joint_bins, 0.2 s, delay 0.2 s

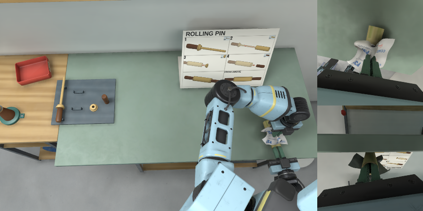R joints 20 7 -48 97 -10 -16 7, 434 98 42, 71 68 -17, -70 68 -22, 7. L joints 92 31 -97 89 91 -74 -80, 467 128 67, -14 -14 -98, 69 -73 1, 4. Torso joints 490. Base. Camera -76 362 1097, 29 23 -93, 63 -78 0

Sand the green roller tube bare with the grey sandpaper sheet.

127 128 129 129 130 128 130 51 127 128 129 128 127 127 128 14 128 128 128 128
